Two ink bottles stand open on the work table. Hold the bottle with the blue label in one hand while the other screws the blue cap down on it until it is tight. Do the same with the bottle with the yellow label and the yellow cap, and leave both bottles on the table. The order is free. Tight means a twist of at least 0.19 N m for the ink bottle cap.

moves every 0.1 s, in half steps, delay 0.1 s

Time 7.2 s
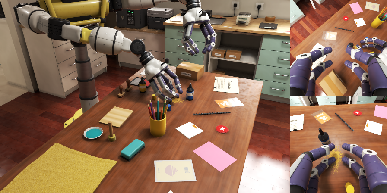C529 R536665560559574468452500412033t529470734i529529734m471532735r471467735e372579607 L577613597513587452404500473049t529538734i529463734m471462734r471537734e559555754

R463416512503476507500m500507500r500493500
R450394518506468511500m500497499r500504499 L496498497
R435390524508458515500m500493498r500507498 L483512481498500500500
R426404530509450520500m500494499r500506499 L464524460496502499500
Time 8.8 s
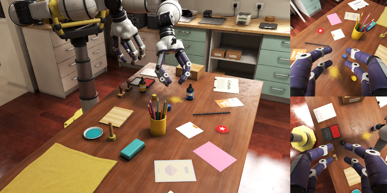C529 R472616591515598515579497439042t529466734i529534734m471534734r471466734e342548589 L532639543512577437402500481049t529538734i529463734m471462734r471538734e539569713

R415454547485444518500e477452502 L471550467
R417452545483446515500 L481542479494502499500
R424454540486452512500 L492522488
R435456538488458510500
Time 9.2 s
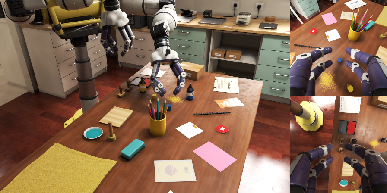C529 R455607599505600505596497473042t529466734i529534734m471534734r471466734e334539588 L527648538512575435402500482049t529538734i529463734m471462734r471538734e536574708

R449464526492466509500 L500498500498500500500
R464474518495476507500
R480486509499488506500 L502502500
hold
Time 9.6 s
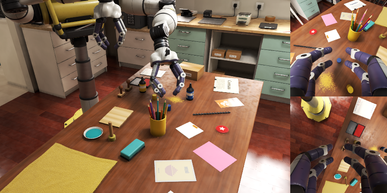C529 R447601603502600499600498491042t529466734i529534734m471534734r471466734e330535587 L527647538512574434402500482049t529538734i529463734m471462734r471538734e536574709

hold
hold
L499518494
L498536486
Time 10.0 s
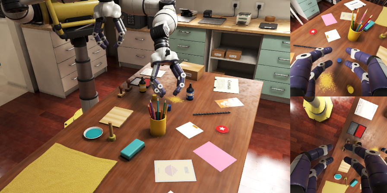C529 R446601603500600500600500491042t529466734i529534734m471534734r471466734e330535588 L527648537512574434402500482049t529538734i529463734m471462734r471538734e536574709

R500500500 L499558480t500496499i500506499m500506499r500494499
L502560478t500496500i500503500m500503500r500497500
L503552484t500493498i500510497m500510497r500490497
L502544490t500497501i500502501m500502501r500498501
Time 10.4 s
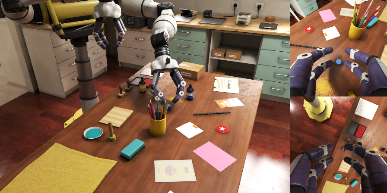C529 R446601603500600500600500491042t529466734i529534734m471534734r471466734e331535588 L527660533511575435402500482041t529533734i529467734m471467734r471533733e532581704

L501534494t500495499i500508498m500508498r500492498
L503524496t500499501i500500502m500500502r500500502
L501510496t500494501i500504501m500505501r500495501
Lt500493498i500509498m500509498r500492498
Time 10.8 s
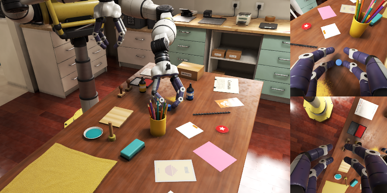C529 R446601603500600500600500491042t529466734i529534734m471534734r471466734e331535588 L528665532512574434402500482032t529529734i529471734m471471734r471529734e531584703

Lt500482494i500525491m500525491r500475491
Lt500474489i500538483m500537483r500463483
Li500530487r500466485
Lt500488495i500517492m500533485
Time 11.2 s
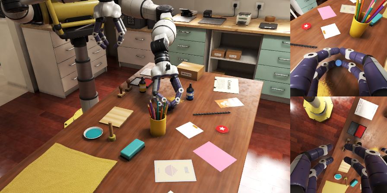C529 R446601603500600500600500491042t529466734i529534734m471534734r471466734e330535588 L527665532512574434402500482000t529513729i529493727m471478732r471522732e531584703

Lt500494497i500509496m500526489r500474489
Lt500500499i500501499m500519493r500482493
Lt500506502i500493503m500511497r500490497
Lt500511503i500485505m500503500r500498500
Lt500511504i500483506m500499501r500501501
Lt500499500i500501500m500513496r500488496
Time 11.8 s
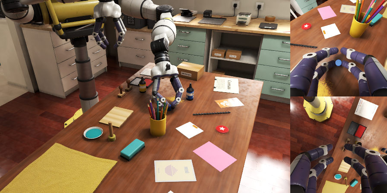C529 R446601603500600500600500491042t529466734i529534734m471534734r471466734e330535588 L527665532512574434402500482017t529523732i529481732m471476734r471524733e531584703

Lt500484494i500521491m500527488r500473489
Lt500477490i500532485m500535483r500465484
Lt500484493i500523489
Lt500492496i500513493m500530486r500470486
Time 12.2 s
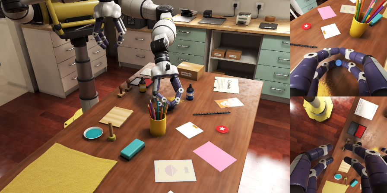C529 R446601603500600500600500491042t529466734i529534734m471534734r471466734e330535588 L527665532512574434402500482000t529513728i529493727m471478733r471522733e531584703

Lt500498499i500505498m500522491r500477491
Lt500503501i500497501m500514494r500485494
Lt500509503i500489504m500507498r500493498
Lt500513504i500482506m500499500r500501500
Lt500506502i500491503m500505498r500495498
Lt500491497i500511496m500520492r500480492
